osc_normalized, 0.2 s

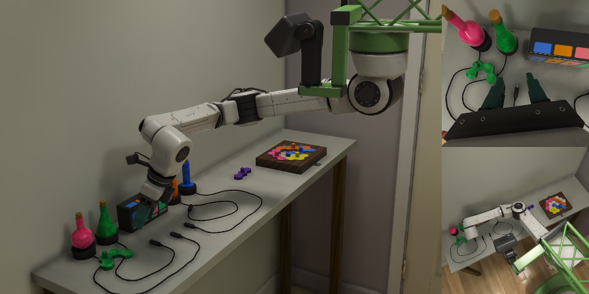R 844 314 871, 43 7 -90, 17 -99 0, 46. Base. Camera 142 1310 1484, 40 -85 -34, -91 -42 -4

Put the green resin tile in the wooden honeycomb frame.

[0.063, 0.285, -0.008, -0.007, -0.003, -0.170, 0.02, 0.000, 0.000, 0.000]
